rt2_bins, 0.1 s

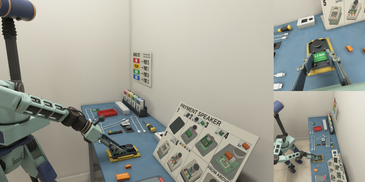R 530 128 864, 58 46 -67, 63 -78 1, 51. Base. Camera 898 -672 1348, -30 93 -22, 95 31 0

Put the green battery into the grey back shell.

0 128 128 128 128 128 128 179 128 128 128
